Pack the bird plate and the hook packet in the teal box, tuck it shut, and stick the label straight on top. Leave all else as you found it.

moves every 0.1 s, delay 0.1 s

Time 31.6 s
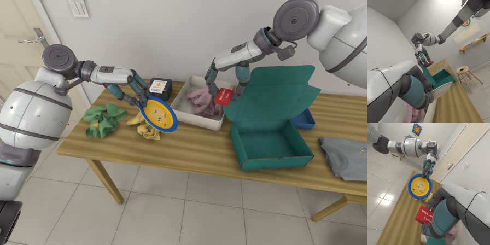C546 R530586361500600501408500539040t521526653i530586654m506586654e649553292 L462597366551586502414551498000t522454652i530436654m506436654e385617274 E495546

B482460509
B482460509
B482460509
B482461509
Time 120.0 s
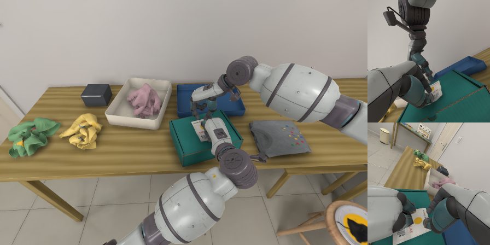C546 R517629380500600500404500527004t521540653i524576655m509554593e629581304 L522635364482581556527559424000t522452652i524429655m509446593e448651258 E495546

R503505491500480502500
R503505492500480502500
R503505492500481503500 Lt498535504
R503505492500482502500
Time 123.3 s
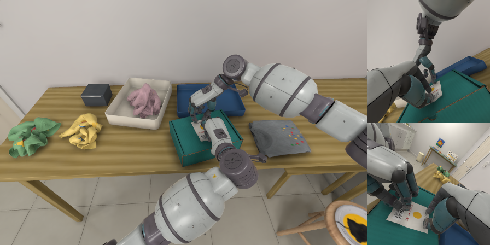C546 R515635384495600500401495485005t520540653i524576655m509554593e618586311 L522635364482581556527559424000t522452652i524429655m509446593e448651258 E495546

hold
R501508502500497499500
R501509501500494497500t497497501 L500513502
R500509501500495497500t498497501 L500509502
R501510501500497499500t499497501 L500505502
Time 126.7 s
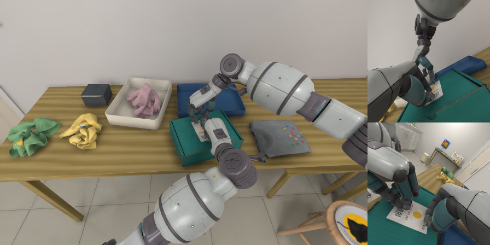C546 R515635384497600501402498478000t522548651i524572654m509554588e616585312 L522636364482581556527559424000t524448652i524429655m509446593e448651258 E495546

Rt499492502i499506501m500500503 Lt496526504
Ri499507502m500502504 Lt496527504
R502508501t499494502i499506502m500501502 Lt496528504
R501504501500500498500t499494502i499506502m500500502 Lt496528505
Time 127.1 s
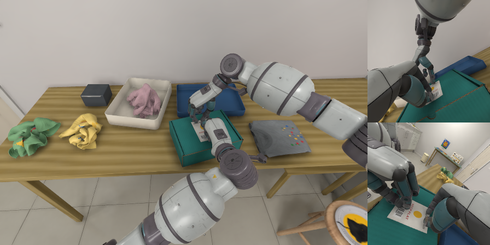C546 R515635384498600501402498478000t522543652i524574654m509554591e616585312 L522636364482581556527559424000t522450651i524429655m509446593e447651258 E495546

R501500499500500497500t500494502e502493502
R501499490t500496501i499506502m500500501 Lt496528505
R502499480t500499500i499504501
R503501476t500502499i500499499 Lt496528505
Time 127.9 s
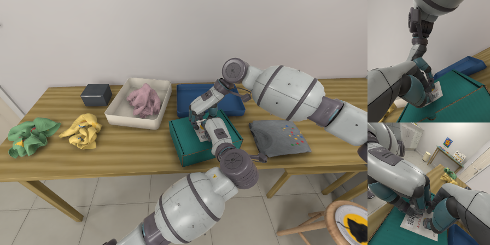C546 R516635374500600502402500478005t521540653i523577655m509554593e622584307 L522635364482581556527559424000t521451652i524429655m509446593e448651258 E495546

R498509511 Lt496529504
R497508515i500502500 Lt496530504
R497508516
R497508517i499505501
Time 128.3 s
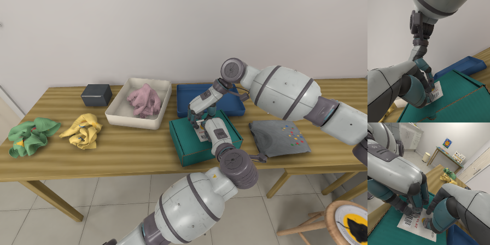C546 R515635377499600501402500478002t522540653i524573654m509554593e619585310 L522635364482581556527559424000t522451652i524429655m509446593e448651259 E495546

R496507516i499505501 Lt496530504
R496507516i498506501e490498508 Lt496531504
R497508515i498507501
R498509510i498507502
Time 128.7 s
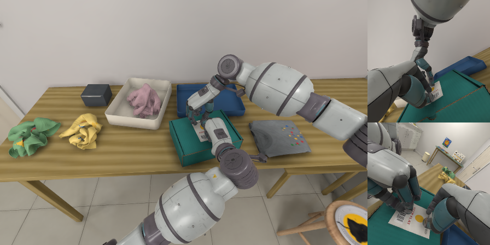C546 R513635383500600501402500478003t523540653i524574654m509554593e615584313 L522635364482581556527559424000t522452652i524429655m509446593e448651259 E495546

R499511505t497498501
hold
Ri498508502
Rt496498500i498509502 Lt495532504
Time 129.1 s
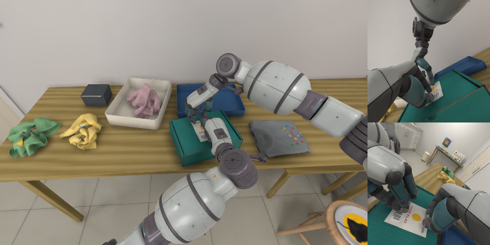C546 R513635384500600501402500478003t522540653i524574654m509554593e614584314 L522635364482581556527559424000t522452652i524429655m509446593e447651259 E495546

hold
Ri498510502 L500511502
R501512503 L499505502
R502511502t497498500i498511502 L499499503498501501500
L501496507
R502512501i498511502 L503496512t497523502
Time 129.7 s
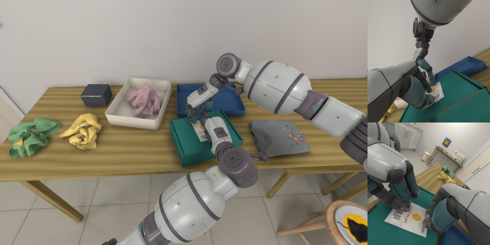C546 R513635383500600501402500478004t520540653i524575654m509554593e615584313 L522633364482581555526558423004t520462654i524429655m509446593e448651260 E495546

L506499519t499516502
Rt499498500 L508503525t501509501e507492515
Ri498511503 L507510522t504505501
Rt501498501 L504516516t506500501
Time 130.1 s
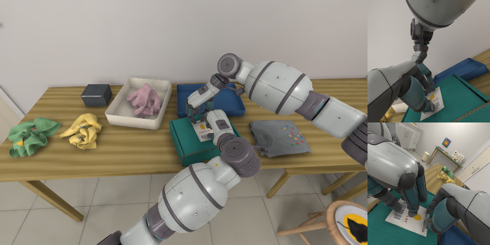C546 R513635384499600502402500478005t519539653i524576654m509554593e615584313 L524631370482582554526558422017t514475656i524429655m509446593e451648264 E495546

Rt502500501 L502520507t507498501
Rt502501500 L501521502t509497501
L501519497t510499501
L502516494t510501501
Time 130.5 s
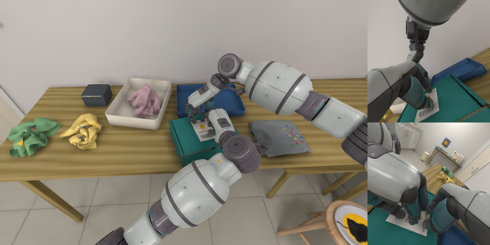C546 R513635384499600502402499479006t521539654i523577655m509554593e615584313 L526633372482582554526557422001t516459654i524429655m509446593e452649264 E495546

Rt501501500 L504513492t510503501
L505510490t509506502
L505506489e499503494
Ri498510501 L504502490t503511503e499501497
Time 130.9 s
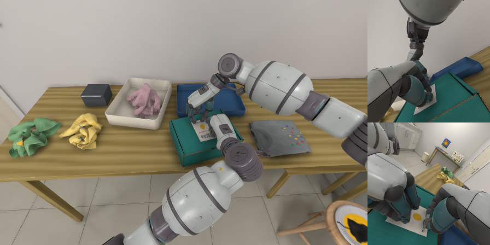C546 R513635383499600501402499478004t521540653i524576655m509554593e615584313 L527636367482582555526558423000t525448652i524429655m509446593e452650261 E495546

L502496496t501512503
L499492501t498512502
L490492506t497509501
L481496508t496499500
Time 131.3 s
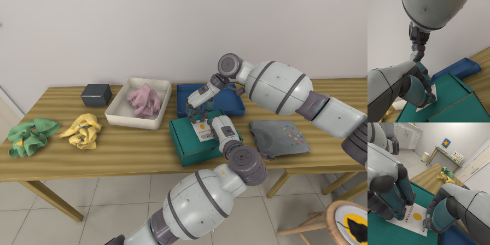C546 R513635383499600501402499478005t521540653i523577655m509554593e615584313 L528633365482582555526558423002t526460655i524429655m509446593e452650261 E495546

Rt500499500 L474500510t496495499
L473501510t497494499e478500501
L476504510t499496499e479499501
L482507508e483500498
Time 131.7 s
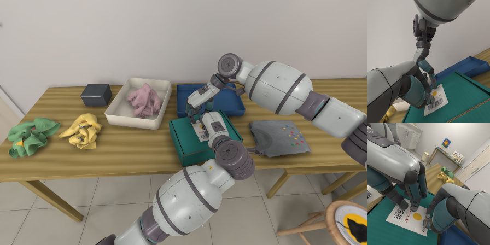C546 R513635383499600501402499478005t521540653i523577655m509554593e615584313 L517632368482582555526558423000t521456654i524429655m509446593e444650261 E495546

Ri498508502 L491512504e490502495
L498515500e495503494
L502512495
L503509491
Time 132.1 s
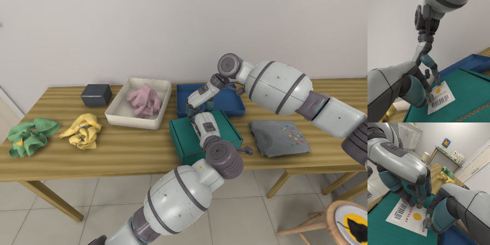C546 R513635384499600501402499478005t521540653i523577655m509554593e615584313 L514635369482582555526558423000t522449652i524429655m509446593e441651259 E495546

R500512501 L504506488t499508502
L505505487t499511503
L505504487t498513503
L505504488t499514504
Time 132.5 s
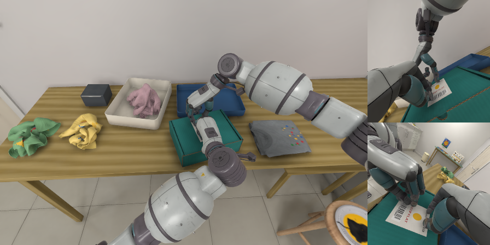C546 R513635383499600501402499478005t521540653i524577655m509554593e615584313 L516636364482581555526558423000t522447651i524428656m509446593e442652256 E495546

L503505492t499515504
Lt499516504
Lt498516504
Lt498517504
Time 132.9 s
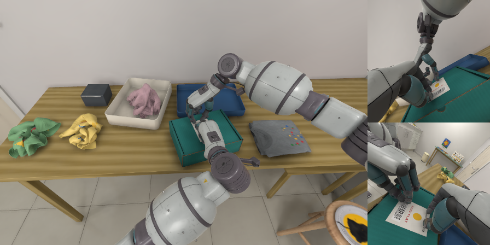C546 R513635384499600501402499478005t521540653i524577655m509554593e615584313 L517636361482581555526558423000t522449652i524429655m509446593e443653255 E495546

L500505501t498519504
R500508501 L500501501t498520504e498499503
R500505501i498508502 L500497502t498520504
R500501501 L500493503t498519504
R500499501 L500492502
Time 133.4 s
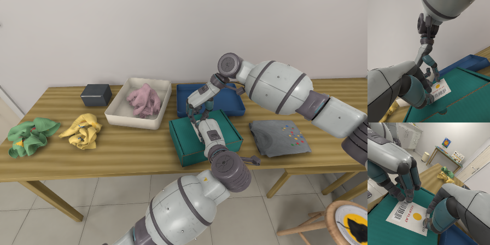C546 R513635383499600501402500478006t521540653i523579656m509554593e615584312 L516633361482582555526558423002t521460654i524429655m509446593e443652256 E495546

R500499501i499505501 L500495501t499510502
R499499500i500501500 L500498500t500502500
Ri501495499 Lt500496500
Ri501494498 Lt501490498
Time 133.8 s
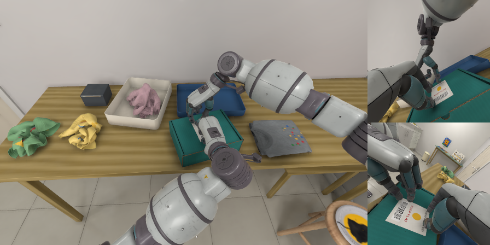C546 R513634383500600501402500478008t521539653i523583657m509554593e615583312 L516631361482582555526558423009t520467656i524429655m509446593e443652256 E495546

Ri501494498 Lt501489498
Lt501491498
hold
Lt500497499
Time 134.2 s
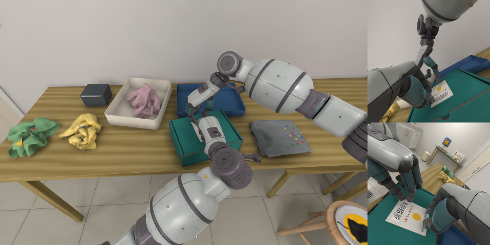C546 R513634383500600501402501478005t521539653i524577655m509554593e615583312 L516631361482582555526558423000t521456654i524429655m509446593e443652256 E495546

R499501499
hold
hold
hold
R511501504 L510497483504500501500t500503500i500497499
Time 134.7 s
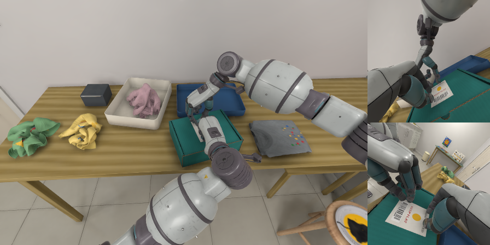C546 R513634383500600501402501478005t521539653i524577655m509554593e615583312 L517631361482582555526558423000t521454653i524429655m509446593e443652256 E495546

R522500507 L519494469508500502500t500507500i499494499e504504490
R528499508 L517495474507500502500t500510500i499491500e503503493
R527499509 L508497489t500512500i498489500
R526501510 Lt500512500i499489500
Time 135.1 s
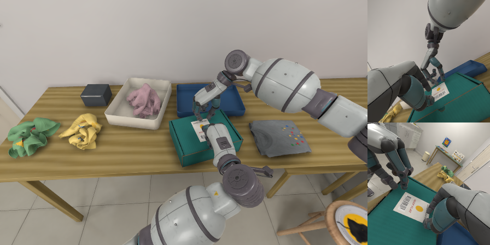C546 R522634386500600501402500478005t521539653i524577655m509554593e618583311 L522629352480576561524564428007t521462653i523422655m509446593e444653254 E495546

R525501510 L501501501500500500500t500512500i499488500
R522501508e507495497 Lt500511500i498488500
R518502505 Lt500512500i499488500
R510505503 L501500499t500512500i499489500
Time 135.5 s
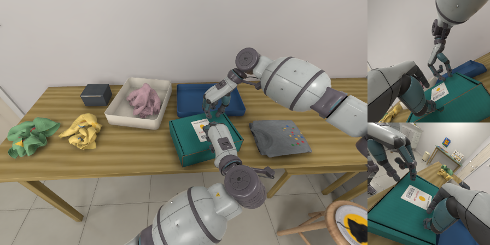C546 R532634390500600501402500478005t521539653i524577655m509554593e622581309 L523629352480576561524565428031t521477653i521406655m509446593e445653253 E495546

R503508501 L501501499t500512500i500489500
R499510500 Lt500509500i500491500
R500510500 L500501500
Rt500501500i500502501 L501502501
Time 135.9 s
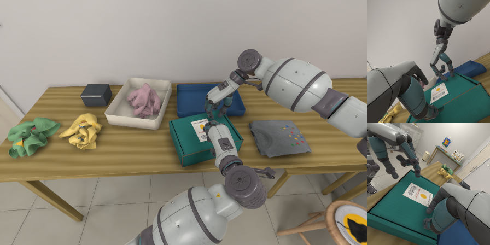C546 R533635390500600502402500478005t521539653i524575654m509554593e622582309 L523629352480576561524565428049t521489653i521394655m509446593e446653254 E495546

R501511501t500505499i500498500m500500499 L502503502
Rt501508498i501495499m500499496 L502507502
Rt501510497i501493498 L502511501
Rm500500496 L502515502
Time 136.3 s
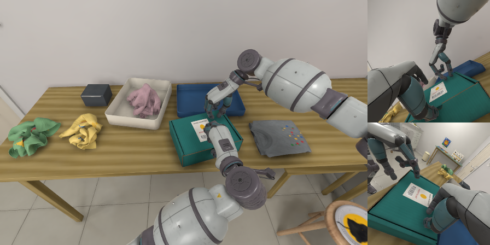C546 R533635390499600501402499478000t522545652i524573654m509554590e621582309 L524632352480576561524565428049t521490653i521394655m509446593e446653253 E495546

Rt499494501i499504501m500500503 L503518503
Rt499492502i499505502m500500503 L503522503e496502496
Ri499506502m500500503 L503522502e495501496
Ri499506502m500501501 L502515502
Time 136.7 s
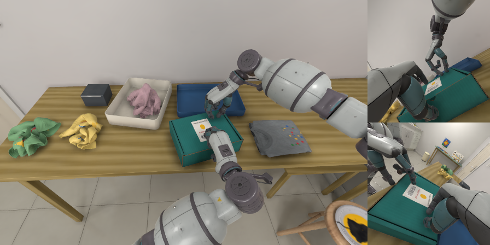C546 R533635391499600501402499478002t522541652i524574654m509554592e621582309 L524640353480576561524565428049t521490653i521394655m509446593e444654251 E495546

Rt500498501i499505502
Rt500498501i499505502
hold
Rt500498501i499506502
Ri499507502
L500501503
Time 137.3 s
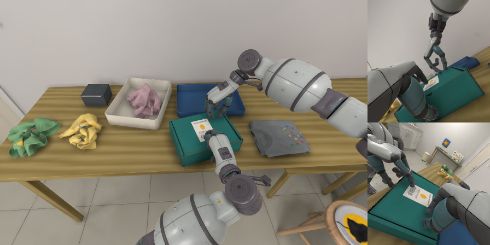C546 R533635391499600501402499478003t521540654i524574655m509554593e621582310 L525642353480576561524565428049t521490653i521394655m509446593e444654250 E495546

hold
Ri499508501 L499501503
hold
Ri498508501 L500501502
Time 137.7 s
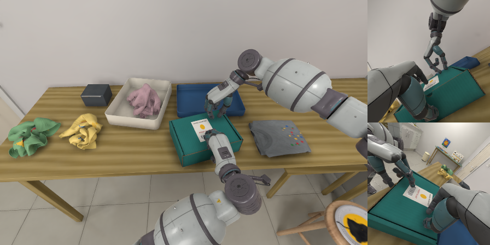C546 R533635391499600501402500478004t522541654i524576655m509555593e621582310 L524642353480576561524565428049t521490653i521394655m509446593e444654251 E495546

Ri498508502
Rt499497500 L500503502
L500508503
Rt500497500 L499511503
Ri498509502 L500510503
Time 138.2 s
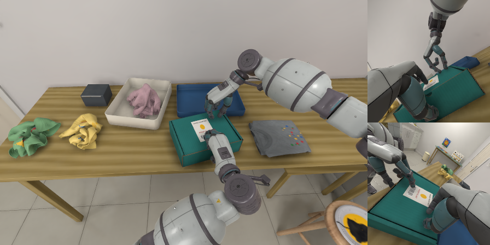C546 R533635391499600501402499478005t521539653i524575655m509555593e621582310 L524643354480576561524565428049t521490653i521394655m509446593e444655250 E495546

Rt500499500 L500507501
L501504499
Rt500501500 L501502497i500501500
Rt500502500 L502501496
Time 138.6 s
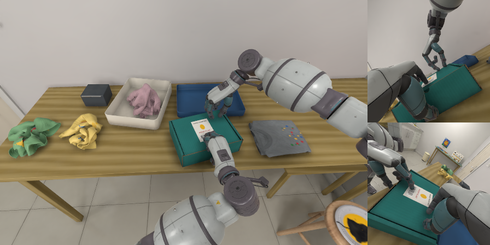C546 R533635391499600501402499478007t521538653i524576655m509555593e621582309 L524645353480576561524565428050t521490653i521392655m509446593e444655249 E495546

L502502497
Li500502500
Ri498509502 Li500503500
Ri498510501 L500501502
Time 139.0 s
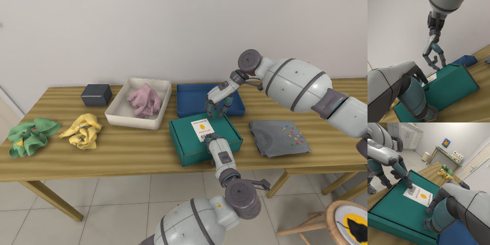C546 R533635391499600501402499478005t521539653i524576655m509555593e621582310 L525645352480576562524565428050t521490653i521393655m509446593e444655248 E495546

hold
R500506500 L500496500e500499504
R499496500 L501487498i500503500e502499506
R499491499 L501485498
R499492499i500500501 L501491499i500499500
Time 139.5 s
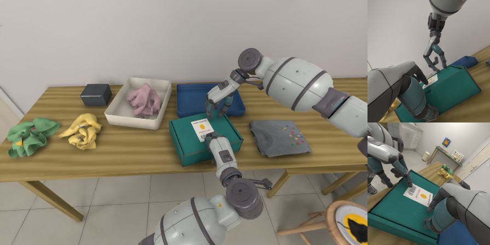C546 R533633390500600501402500478009t521540653i522585656m509555593e622581308 L525641350480576561524565428049t521490653i521396655m509446593e445654249 E495546

Ri501493499 L500498499
Ri501492499
Ri501494499 L500501500
hold
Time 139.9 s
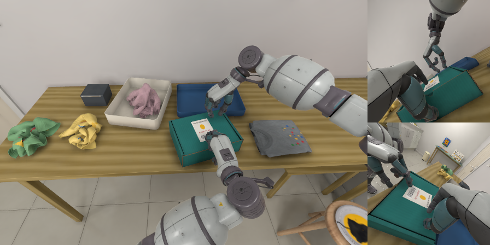C546 R533632390500600501402501478006t521539653i523578655m509555593e622581309 L525640350480576561524565428050t521490653i521394655m509446593e445654249 E495546

hold
R500500500 L500501498
hold
hold
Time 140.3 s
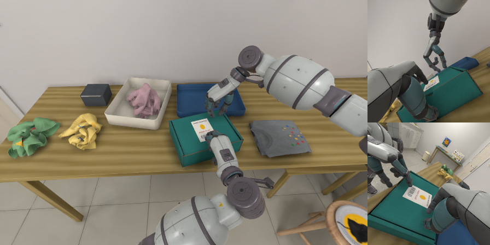C546 R533632390500600501402501478005t521539653i524577655m509555593e622581309 L525640350480576561524565428050t521490653i521394655m509446593e445655249 E495546

hold
R509487499500501500500t500497500i499503500 L493484486
R519473498500501501500t500494500i499506500 L484469472e491502492
R531467494500503503500t501491500i499509500 L474466466e481502490
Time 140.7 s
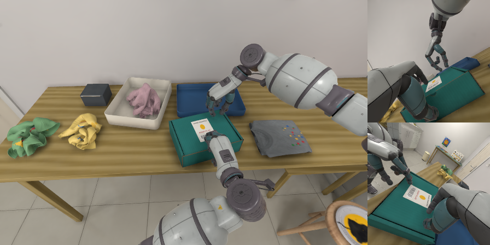C546 R537627389500600501402500479009t521537653i523579655m509555593e625578307 L522634344480576561524564428050t521490653i521394655m509446593e443655246 E495546

R538473490499505505500t501489500i499511500e531488478 L465473468e473502488
R543477488499507506500t501488500i499511500e534489472 L459476471e469501486
R545478488499507506500t500488500i499511500e534490469 L457477473500499501500e468500485
R545478487498507507500i499507499e532490469 L457478473e468499485
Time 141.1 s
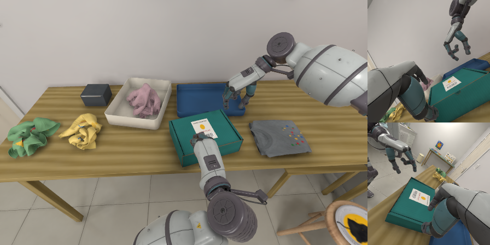C546 R554616385492600501401492488028t522524653i522592655m509555593e639574297 L507623331480576562524565428050t521490653i521394655m509446593e430656241 E495546

R541479488498506507500 L460480473e475501478
R526487492499504504500 L474486483e487502481
L489495494e497502491
R500502501
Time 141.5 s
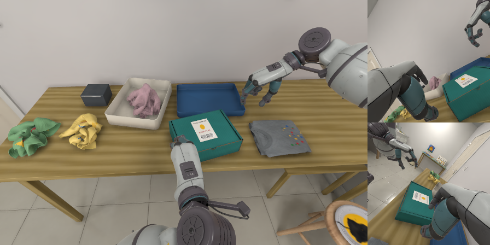C546 R565610382486599501401486494035t521519653i521596654m509555593e647571289 L496617324480576562524565428050t521490653i521394655m509446593e423656235 E495546

hold
R500500501
hold
R500499499 L501499498
